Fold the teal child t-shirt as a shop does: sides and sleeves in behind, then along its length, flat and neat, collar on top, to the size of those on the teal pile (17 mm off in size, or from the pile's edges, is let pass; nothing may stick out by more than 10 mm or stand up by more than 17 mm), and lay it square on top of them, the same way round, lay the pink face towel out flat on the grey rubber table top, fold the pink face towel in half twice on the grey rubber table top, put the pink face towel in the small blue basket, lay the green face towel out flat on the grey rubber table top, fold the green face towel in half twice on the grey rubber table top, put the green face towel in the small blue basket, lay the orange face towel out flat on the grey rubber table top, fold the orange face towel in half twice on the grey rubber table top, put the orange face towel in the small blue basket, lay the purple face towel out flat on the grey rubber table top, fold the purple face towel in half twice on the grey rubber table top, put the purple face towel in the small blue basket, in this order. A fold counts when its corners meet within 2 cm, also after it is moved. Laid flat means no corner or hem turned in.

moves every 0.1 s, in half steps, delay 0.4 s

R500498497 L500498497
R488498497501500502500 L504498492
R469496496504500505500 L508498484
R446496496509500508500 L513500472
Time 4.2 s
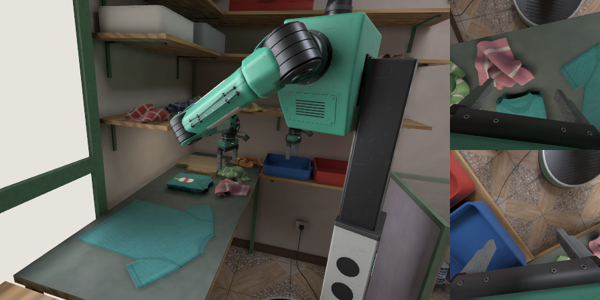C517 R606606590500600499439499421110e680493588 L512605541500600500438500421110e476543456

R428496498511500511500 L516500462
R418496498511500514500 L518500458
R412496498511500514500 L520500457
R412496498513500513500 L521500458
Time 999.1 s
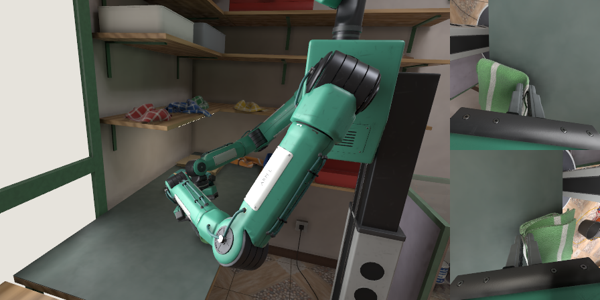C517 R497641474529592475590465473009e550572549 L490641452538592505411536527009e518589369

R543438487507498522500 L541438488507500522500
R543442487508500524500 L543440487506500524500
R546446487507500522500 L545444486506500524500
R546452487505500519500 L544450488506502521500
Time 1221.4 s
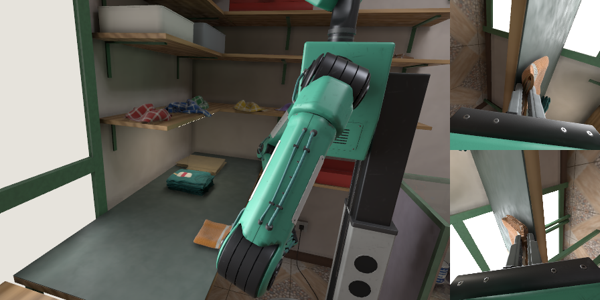C517 R521643464412547510545588486009e565587547 L513642444421546540455412513010e520579346

hold
hold
R498490501 L498494501
R494478502499500498500 L494486502499500498500
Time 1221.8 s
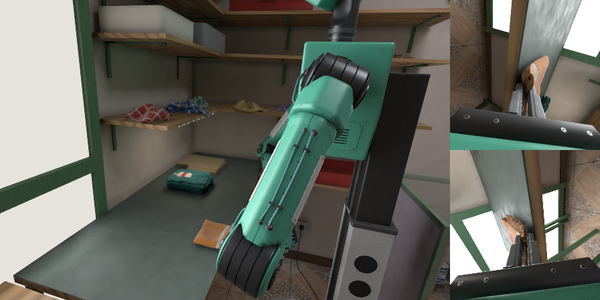C517 R521643465412547510545588487009e564586547 L513642444421547540455412513010e520579346

R488466504498500494497 L486472505496500495500
R479454506498500491497e476480518 L479460509495500491500e474480492
R472442509497502490497e470472523 L470446511496500488500e465472491
R464436513496502485500e469468529 L463438511495500484500e461466489
R458436515495500481500e469464532 L459436512495498481500e458464492
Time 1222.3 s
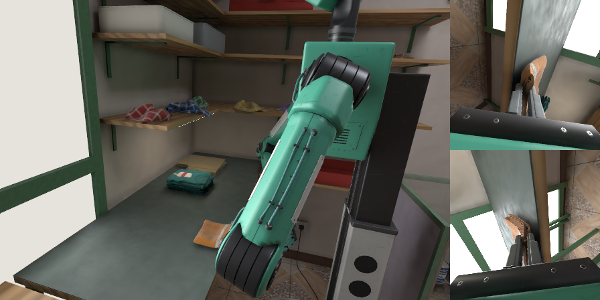C517 R520641465412547509546588486009e564586548 L513641444421547540454412514010e520579346

R454436516494500479500e467462533 L454436516494498479500
R453436521492502481497e469458532 L453438521493500478500
R452438527492502481500 L451440525493502478500
R456438532494506479500 L452440532492506481500
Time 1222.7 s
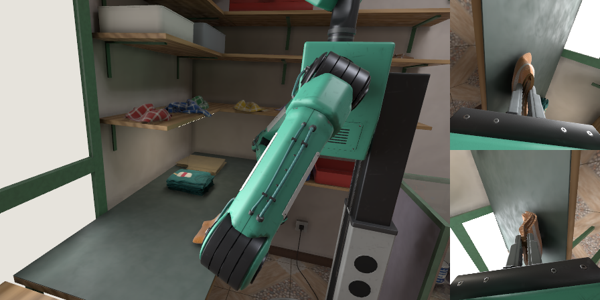C517 R512628467418557508555582484009e558580553 L505628446427557538445418517010e513573344

R464440538492510481500 L456442542492510481500
R478442543493516485500 L466444547493514485500
R489446544497520490500 L475446550497520490500
R498458537498518494500e494484515 L486458541498518494500
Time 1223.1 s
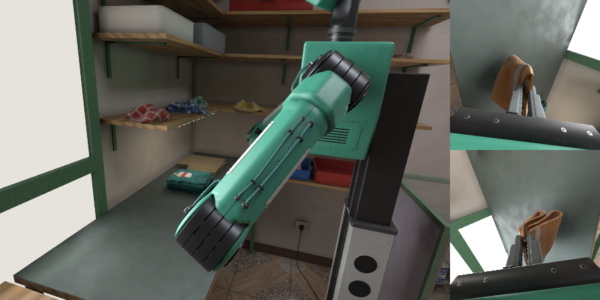C517 R501614472428569506567571479009e552571560 L494615451438570535433429521010e503565344

R502472526498514497500 L493472531498512497500
R503484513 L499486516499506498500e483486514
R504494505 L501494504
hold
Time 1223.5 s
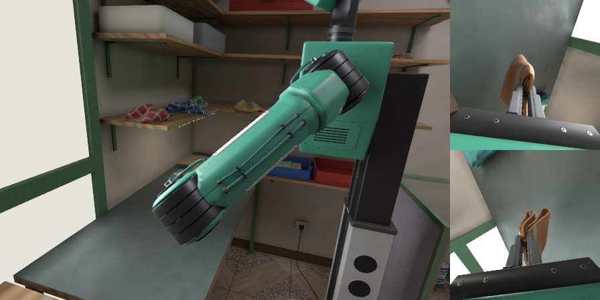C517 R497603480436576510571563470009e550565566 L487604460448576539429437531010e492557350

hold
hold
hold
Le518522494
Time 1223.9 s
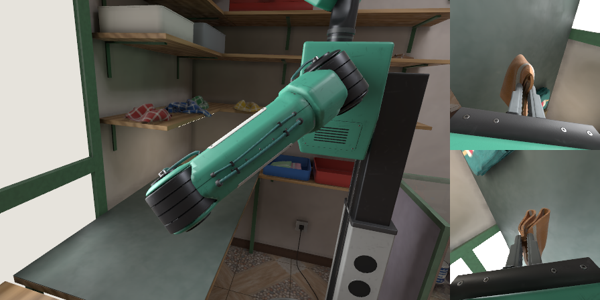C517 R497600484438578513570562465009e549564567 L486601464452578541430438535010e488554353

Le540546489
Le548554490
Le549552492
Le552552495
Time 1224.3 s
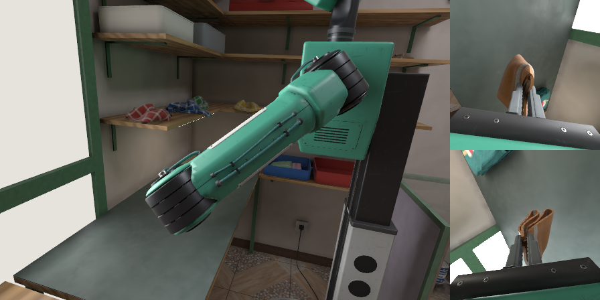C517 R497600484438577513570562465009e549564567 L486601465452577541430438535010e488554353

Le554552498
Le557550501
Le558550506
Le560548509
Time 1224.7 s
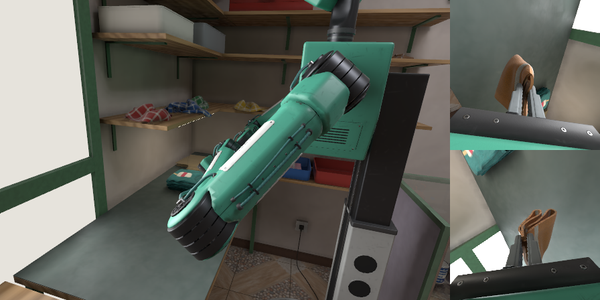C517 R497600484438577513570562465009e549564567 L486601464452578541430438535010e498565351

Le563548512
L502500499e557540514
Le533522510
hold
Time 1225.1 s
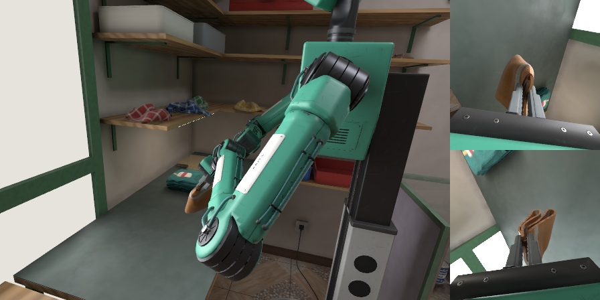C517 R497600484438577513570562465009e549564567 L486601465452578541430438535010e511576351

hold
hold
hold
hold
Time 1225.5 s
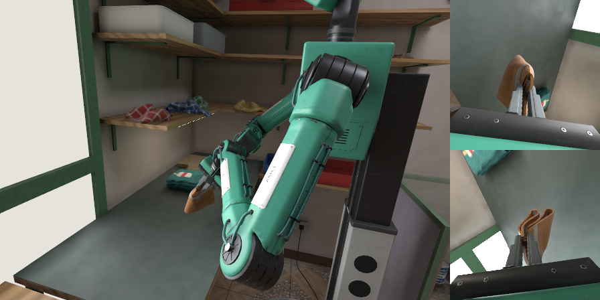C517 R497600484438577513570562465009e549564567 L486601465452577541430438535010e522584353

Re508510497
Re530534489
Re551556481
Re560562473
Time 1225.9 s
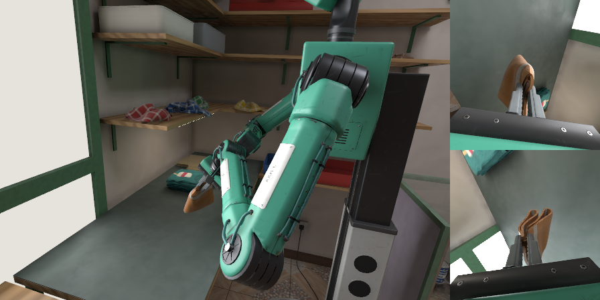C517 R497600484438577513570562465009e549564567 L486601465452577541430438535010e522584353

Re559558469
R504500499e560556463
Re559554459
Re560552453
